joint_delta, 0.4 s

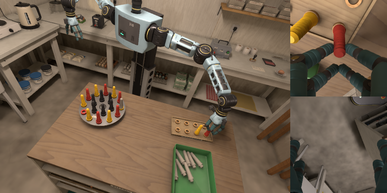R joints 28 120 -24 135 114 -77 -61, 310 -358 268, 0 0 -100, 0 100 0, 112, tips 19 -66 131, 19 66 131, -19 66 131, -19 -66 131. L joints 93 109 -115 57 -78 61 92, 180 783 93, 10 14 -99, -82 57 -1, 13, tips 18 16 130, 19 -14 130, -19 -6 129, -19 7 129. Torso joints 793. Base. Camera 892 738 829, -60 -39 -70, -64 76 13

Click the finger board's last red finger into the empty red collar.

R501501499500501500499500 L461552665589415608554487t500475486i500537475m500532475r500467476 B500500500
